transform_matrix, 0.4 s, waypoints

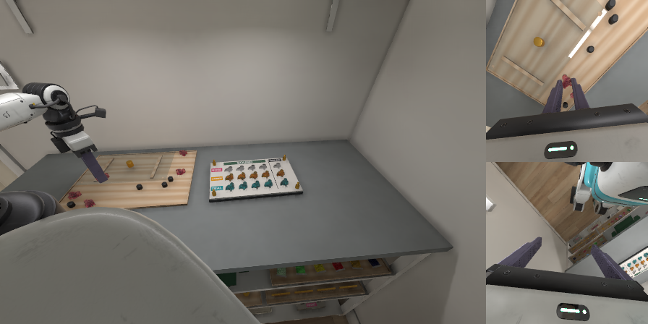R 292 -231 383, 0 0 -100, 0 100 0, 128. L 132 698 74, -1 0 -100, 8 -100 0, 23. Base. Head 43 39. Camera 133 58 486, 57 53 -63, 68 -73 0
right matrix: -1.000 0.001 0.001 0.292 0.001 1.000 0.000 -0.231 -0.001 0.000 -1.000 0.383; gripper: 0.128
left matrix: 0.997 0.082 -0.008 0.132 0.082 -0.997 0.003 0.698 -0.008 -0.003 -1.000 0.074; gripper: 0.023
base: 0.000 0.000 0.000
head: 0.750 0.681

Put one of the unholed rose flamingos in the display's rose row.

left matrix: 0.995 0.099 -0.008 0.264 0.099 -0.995 0.002 0.607 -0.008 -0.002 -1.000 0.077; gripper: 0.000
